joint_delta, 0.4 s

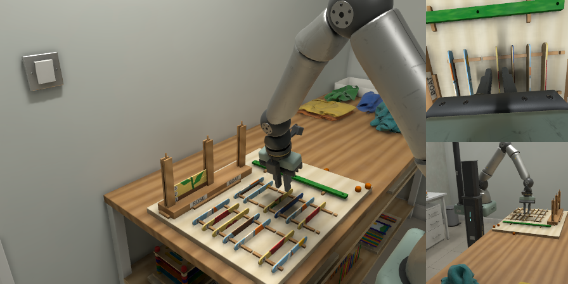R joints 81 32 -22 118 -8 30 -93, -90 -441 69, -27 -1 -96, -2 100 0, 20. Torso joints 487. Base. Camera 667 26 593, -65 -64 -40, -70 72 -2

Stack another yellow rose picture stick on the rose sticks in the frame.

R507540508502507462508500 B500500500
